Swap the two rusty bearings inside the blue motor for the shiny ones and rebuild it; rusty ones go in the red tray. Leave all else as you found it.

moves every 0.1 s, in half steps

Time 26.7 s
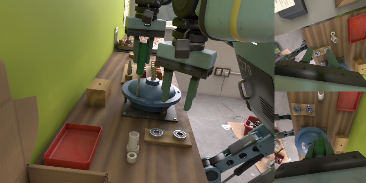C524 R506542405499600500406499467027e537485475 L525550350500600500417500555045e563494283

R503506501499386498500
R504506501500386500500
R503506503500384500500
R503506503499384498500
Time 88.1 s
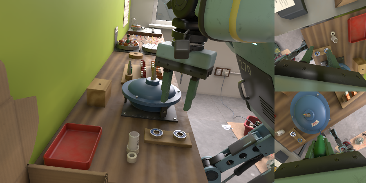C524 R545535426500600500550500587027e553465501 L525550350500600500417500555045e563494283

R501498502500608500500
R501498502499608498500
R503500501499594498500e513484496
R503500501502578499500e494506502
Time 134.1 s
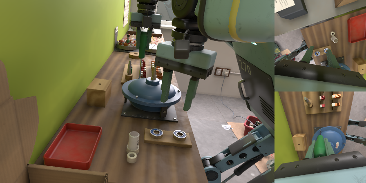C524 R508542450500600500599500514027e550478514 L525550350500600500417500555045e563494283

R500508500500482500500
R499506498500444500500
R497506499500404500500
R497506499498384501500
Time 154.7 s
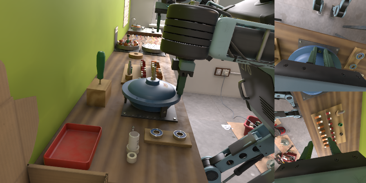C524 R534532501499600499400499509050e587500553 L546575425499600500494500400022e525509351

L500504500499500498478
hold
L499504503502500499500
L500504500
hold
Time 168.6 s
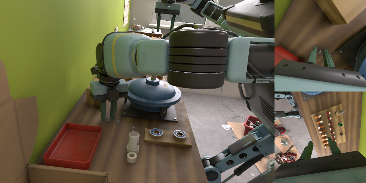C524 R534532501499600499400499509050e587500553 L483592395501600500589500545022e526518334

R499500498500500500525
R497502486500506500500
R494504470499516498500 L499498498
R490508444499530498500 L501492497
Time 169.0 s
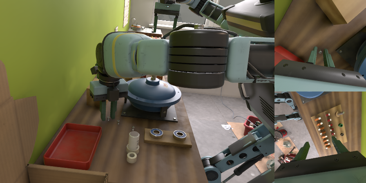C524 R533532497500600499402500518075e584499552 L483592395500600500589500545022e526518334

R486512420500540500500 L501480497
R482514403502550499500 L505458496e504468488
R481516394500556500500 L510436492
R482516390500558500500e426464436 L514416485
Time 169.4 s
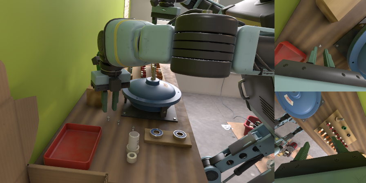C524 R529535476500600500415500553075e570494543 L485581394500600500589500545022e527512331

R482518390499558498500e427466428 L519406481500502500500
R480516391500558500500e431468422 L520398478
R480516391500558500500e436472416 L522396478
R478514391500558500500e440474410 L522396478
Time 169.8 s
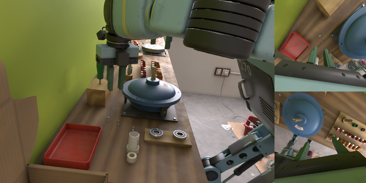C524 R525539452500600500445500583075e555487526 L489559389500600500590500545022e530501324

R479514393500558500500e446480408 L524398477
R481518399498556501500e455486410 L527402474
R483520406498550501500e463492415 L532412468500504500500
R487520430501536502500e476492434 L542434456500510500500
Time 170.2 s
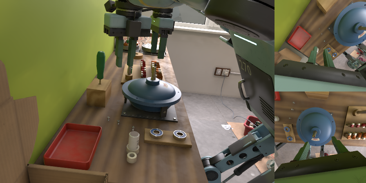C524 R521543431500600500480500598075e544483507 L495539383500600500590500543022e535491318

R493520454501524502500e483500455 L553452444499516498500
R497514478498514501500e492504482 L564474434499520498500
R498508494 L571486428498524501500
R498504501500500500500 L575492422498526501500
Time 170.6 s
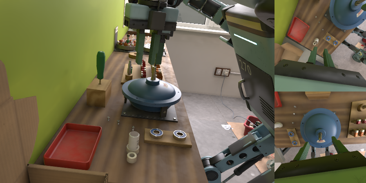C524 R520546427500600500489500599075e542483500 L509534368499600500596501528022e544490303

L575492422500526500500
L571494428499524498500
L561494437499522498500
R501500502 L543496454499516498500e547508459
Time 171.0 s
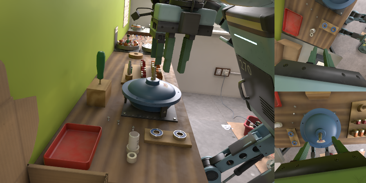C524 R520546427500600500489500599075e542483500 L523532353500600500599500511022e557494288

L528498471499510498500
L514500487
hold
R500500500 L499500498500500500500
L498500501
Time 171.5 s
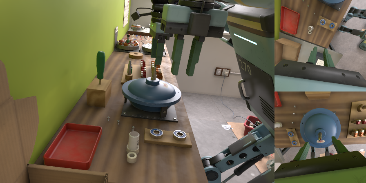C524 R520546427500600500489500599075e542483500 L525532350500600500600500508022e562494284

hold
R500510500
R498524501
R499544503
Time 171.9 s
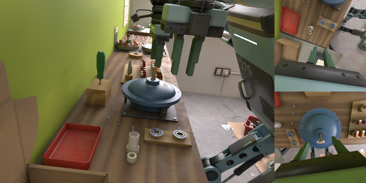C524 R520548427500600500489500599075e541485500 L525532351500600500600500508022e562494284

R501556502
R500564500
R500562500
R500550500
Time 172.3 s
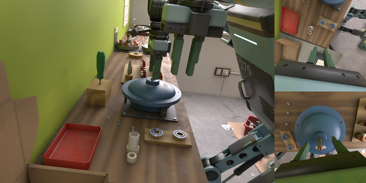C524 R520561427500600500489500599075e539491500 L525532351500600500600500508022e562494284

R500536500
R500520500
R500510500
hold
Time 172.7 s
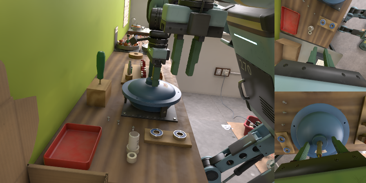C524 R520566427500600500488500599075e538494500 L525532351500600500600500508022e562494284

R500502500
R500500500500500500460
R500500500500500500460
R500500500500500500460
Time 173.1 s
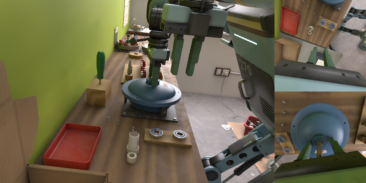C524 R520566427500600500488500599054e538494500 L525532351500600500600500508022e562494284

R500500500500500500460
R501500502500500500490
R501500502500500500490
R501500502500500500490
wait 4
R501498502
R501494502
R500486500
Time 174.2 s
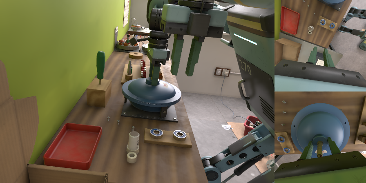C524 R520566427500600500488500599049e538494500 L525532351500600500600500508022e562494284

R498474501
R498460501
R500444500e511468502
R500428500e516458503
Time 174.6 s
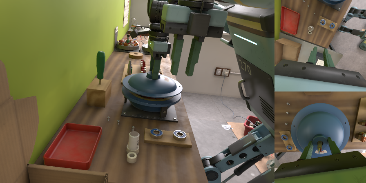C524 R520559427500600500489500599049e539490500 L525532351500600500600500508022e562494284

R500418500 L501500502500500500526
R500414500 L500502513
R500414500 L498504530
R501418508 L496510556
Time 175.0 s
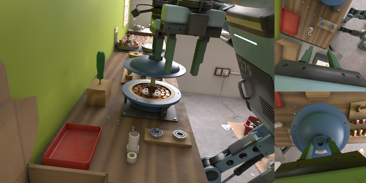C524 R520541427500600500488500599049e543482501 L525532354500600500600500508048e559493286

R500426519 L493514580
R502446544 L493516597e438478567
R502464567 L492516608e436474581
R504480587 L492518613e437478589
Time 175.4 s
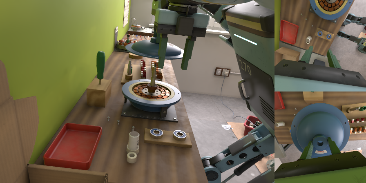C524 R520529436500600500488500599049e548478508 L524535373500600500600500508048e547489300

R505488597 L492520613e441486594
R505494604 L491520611e448490596
R506496606 L491518611e454494600
R505494604 L491516611e461496602
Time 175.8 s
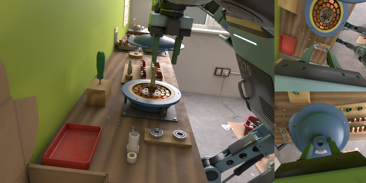C524 R521528458500600500488500599049e557481526 L522540397500600500600500508048e535486321

R505494604 L491518611e467500604
R505494604 L491520604e474506599
R505494604 L493522593e482510591
R505492595 L494522570e489510567
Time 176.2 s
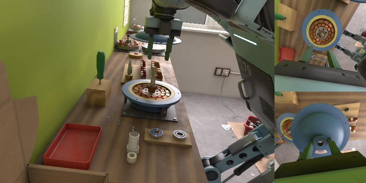C524 R522527477500600500488500599049e569487540 L520543417500600500600500508048e530487343

R505494583 L496520546e494508544
R503494558 L499514522502500499500
R502496537 L499510504
R499498517
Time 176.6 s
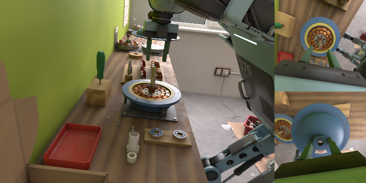C524 R524526494500600500488500599049e577491546 L520547426500600500600500508048e529489349

R499498504
L500500500
hold
hold
L500510500
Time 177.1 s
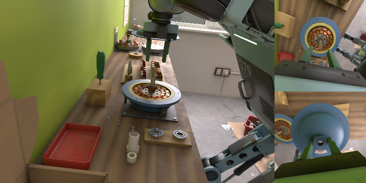C524 R523526495500600500488500599049e577491546 L519548426500600500600500508048e529489349

L502524499
L502544499
L500558500
L500566500
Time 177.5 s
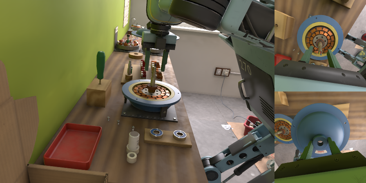C524 R523526495500600500488500599049e577491546 L520558426500600500600500508048e527494349

L500564500
L500552500
L500536500
L500520500
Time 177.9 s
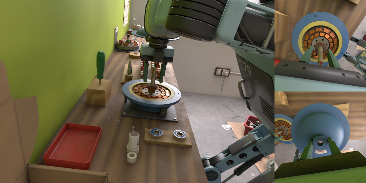C524 R523526495500600500488500599049e577491546 L520568426500600500600500508048e526500350

L500512500
hold
hold
L500498500500500500460
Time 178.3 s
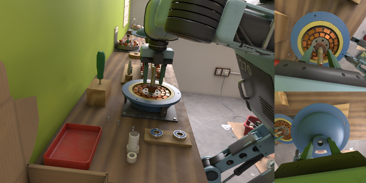C524 R523526495500600500488500599049e577491546 L520569426500600500600500508048e526500350

L500498500500500500460
L500500500500500500460
hold
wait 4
L499498498
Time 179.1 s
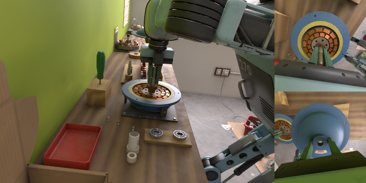C524 R523526495500600500488500599049e577491546 L520569426500600500600500508017e526500350

L499492498
L499484498
L500474500
L502456499
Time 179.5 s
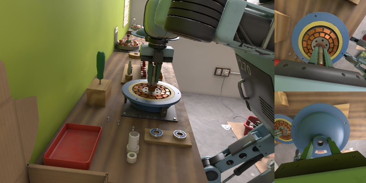C524 R523526495500600500488500599049e577491546 L520567426501600500600499508017e526500349

L502444499e508464499
L501426497
L499422490
L493434473501500502500
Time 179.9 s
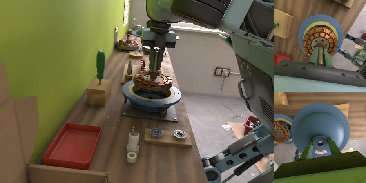C524 R523526495500600500488500599049e577491546 L519553424501600500600499508017e528493348

L488454451
L482472428
L479486412
L476492405e517504414
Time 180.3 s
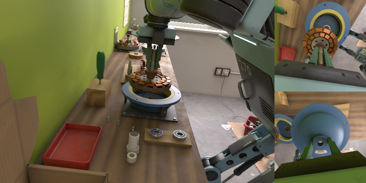C524 R523526495500600500488500599049e577491546 L515549411500600500600500508017e530491335

L476494403e522504416
L476494403e528504415
L478492402e531508418
L476492403e532512426
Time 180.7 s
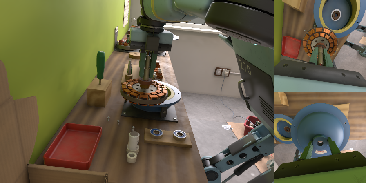C524 R523526495500600500488500599049e577491546 L509550387500600500600500508017e535493316

L476494405e536508431
L476494403e540508432
L476492405e540510438
L477494406e538512445
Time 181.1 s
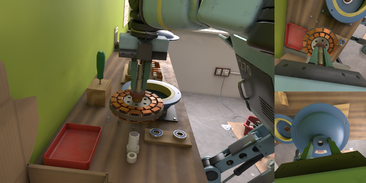C524 R523527494500600500488500599049e577491546 L504550366501600500600499508017e543496302

L478496417e533512455
L484498434499500503500e525510468
L489500455e520508477
L495500479500500500500e508504491
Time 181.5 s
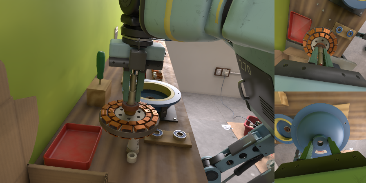C524 R523526494500600500488500599049e577491546 L500552353500600500600500508017e549499294

L500498494e503500497
Le500500500
L503492501
hold
hold
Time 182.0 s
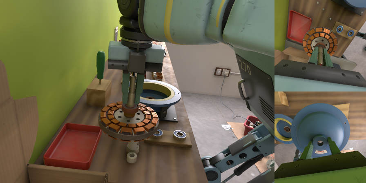C524 R523526494500600500488500599049e577491546 L500552353500600500600500508017e549500293

hold
hold
hold
L503490501
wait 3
L491492499
L479494494
L458498489e486498515
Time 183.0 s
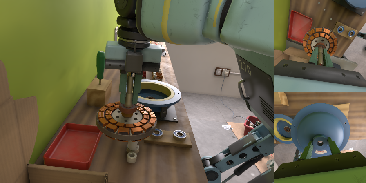C524 R523526494500600500488500599049e577491546 L499553353500600500600500508017e548500294

L440500484e482496521
L426500481e472502530
L419500479e470504536
L419504479e467506541
